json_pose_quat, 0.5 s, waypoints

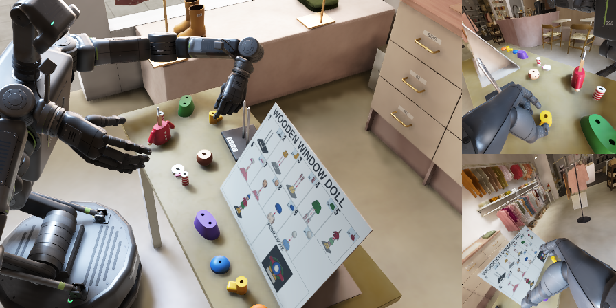R 421 -256 352, 70 52 -49, 58 -81 -3, 96, tips 15 -12 123, 21 106 124, 4 106 125, -13 107 122, -28 104 102. L 560 214 49, -48 -1 -88, -2 100 0, 20, tips 16 -22 124, 16 -72 125, 6 -43 74, -10 -40 66, -21 -39 59. Base. Camera 647 -947 982, -2 72 -70, 100 4 1
{"right": {"position": [0.421, -0.256, 0.352], "rotation": [0.165, -0.823, -0.257, -0.479], "gripper": 0.096, "thumb": [0.015, -0.012, 0.123], "index": [0.021, 0.106, 0.124], "middle": [0.004, 0.106, 0.125], "ring": [-0.013, 0.107, 0.122], "little": [-0.028, 0.104, 0.102]}, "left": {"position": [0.560, 0.214, 0.049], "rotation": [0.246, 0.011, -0.969, 0.001], "gripper": 0.020, "thumb": [0.016, -0.022, 0.124], "index": [0.016, -0.072, 0.125], "middle": [0.006, -0.043, 0.074], "ring": [-0.010, -0.040, 0.066], "little": [-0.021, -0.039, 0.059]}, "base": [0.000, 0.000, 0.000]}

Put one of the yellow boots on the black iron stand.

{"right": {"position": [0.422, -0.256, 0.352]}, "left": {"position": [0.550, 0.214, 0.031], "rotation": [0.247, 0.011, -0.969, 0.002], "gripper": 0.022, "thumb": [0.015, -0.021, 0.125], "index": [0.015, -0.073, 0.126], "ring": [-0.010, -0.040, 0.067], "little": [-0.022, -0.039, 0.060]}}
